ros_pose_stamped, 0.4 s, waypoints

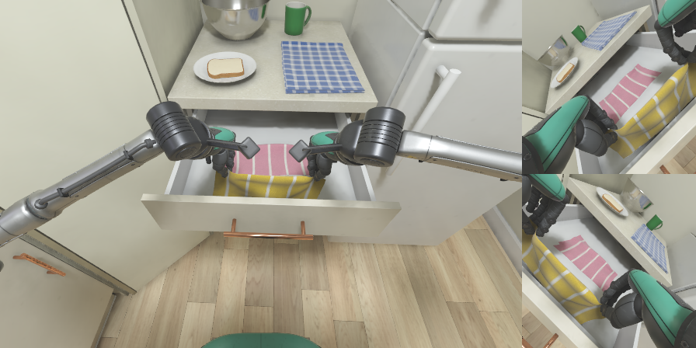R 470 -125 88, 0 0 -100, 98 18 0, 0, tips 17 37 123, 23 49 124, 7 46 125, -10 43 56, -22 42 51. L 483 78 88, 1 0 -100, -97 25 -1, 0, tips 15 -34 123, 21 -47 124, 3 -44 124, -13 -47 122, -27 -49 109. Base. Head 0 44. Camera 132 0 497, 63 0 -77, 0 -100 0
right_pose: {position: {x: 0.4699, y: -0.1247, z: 0.0878}, orientation: {x: 0.642, y: 0.767, z: 0.000, w: 0.001}}
right_gripper: {position: 0.0000}
right_thumb: {thumb_x: 0.0167, thumb_y: 0.0371, thumb_z: 0.1229}
right_index: {index_x: 0.0234, index_y: 0.0492, index_z: 0.1241}
right_middle: {middle_x: 0.0073, middle_y: 0.0457, middle_z: 0.1246}
right_ring: {ring_x: -0.0100, ring_y: 0.0430, ring_z: 0.0559}
right_little: {little_x: -0.0219, little_y: 0.0418, little_z: 0.0511}
left_pose: {position: {x: 0.4830, y: 0.0779, z: 0.0875}, orientation: {x: -0.613, y: 0.790, z: -0.005, w: 0.003}}
left_gripper: {position: 0.0000}
left_thumb: {thumb_x: 0.0147, thumb_y: -0.0340, thumb_z: 0.1232}
left_index: {index_x: 0.0212, index_y: -0.0466, index_z: 0.1244}
left_middle: {middle_x: 0.0031, middle_y: -0.0441, middle_z: 0.1236}
left_ring: {ring_x: -0.0126, ring_y: -0.0466, ring_z: 0.1220}
left_little: {little_x: -0.0272, little_y: -0.0490, little_z: 0.1092}
base: {forward: 0.0000, left: 0.0000, turn_left: 0.000}
head: {pan: 0.000, tilt: 0.768}

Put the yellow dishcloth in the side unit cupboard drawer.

right_pose: {position: {x: 0.5492, y: -0.1286, z: 0.0270}, orientation: {x: 0.642, y: 0.767, z: 0.000, w: 0.001}}
right_thumb: {thumb_x: 0.0173, thumb_y: 0.0522, thumb_z: 0.1172}
right_index: {index_x: 0.0214, index_y: 0.0424, index_z: 0.1211}
right_middle: {middle_x: 0.0049, middle_y: 0.0381, middle_z: 0.1202}
right_ring: {ring_x: -0.0101, ring_y: 0.0427, ring_z: 0.0558}
right_little: {little_x: -0.0215, little_y: 0.0419, little_z: 0.0512}
left_pose: {position: {x: 0.5629, y: 0.0750, z: 0.0270}, orientation: {x: -0.616, y: 0.788, z: -0.004, w: 0.003}}
left_thumb: {thumb_x: 0.0199, thumb_y: -0.0695, thumb_z: 0.1055}
left_index: {index_x: 0.0181, index_y: -0.0266, index_z: 0.1133}
left_middle: {middle_x: 0.0051, middle_y: -0.0374, middle_z: 0.1189}
left_ring: {ring_x: -0.0126, ring_y: -0.0474, ring_z: 0.1220}
left_little: {little_x: -0.0276, little_y: -0.0492, little_z: 0.1092}
base: {forward: 0.0000, left: 0.0001, turn_left: 0.000}
head: {pan: 0.000, tilt: 0.770}
